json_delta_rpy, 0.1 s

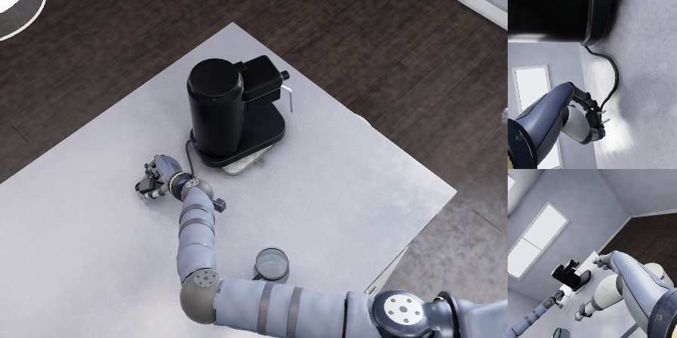R 481 -82 313, -9 99 -14, 100 8 -5, 96, tips 15 -12 123, 21 106 124, 4 106 125, -13 107 122, -28 104 102. L 515 731 39, 1 76 -65, -100 1 -1, 30, tips 15 -9 124, 24 -55 125, 6 -55 125, -10 -42 56, -22 -42 51. Camera -166 469 1267, 51 0 -86, 1 -100 1

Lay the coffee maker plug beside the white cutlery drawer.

{"left": {"position": {"x": 9.8, "y": -2.3, "z": 0.1}, "rotation": {"roll": -0.2, "pitch": 0.0, "yaw": 2.3}, "grip": 0.16}}
